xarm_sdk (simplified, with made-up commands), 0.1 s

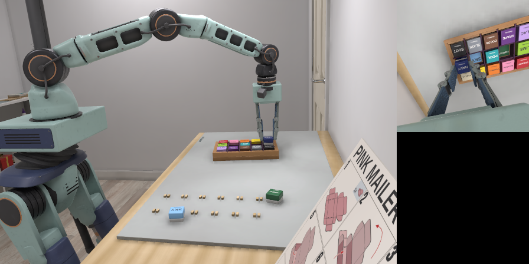R 630 335 81, -1 7 -100, -99 -12 0, 33. Base. Camera 703 -858 401, -26 94 -24, 97 25 -8
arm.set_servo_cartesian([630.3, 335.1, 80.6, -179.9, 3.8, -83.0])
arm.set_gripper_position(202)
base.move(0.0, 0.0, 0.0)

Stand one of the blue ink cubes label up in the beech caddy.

arm.set_servo_cartesian([630.5, 334.1, 71.6, -179.7, 3.9, -83.1])
arm.set_gripper_position(155)
base.move(0.0, 0.2, 0.0)
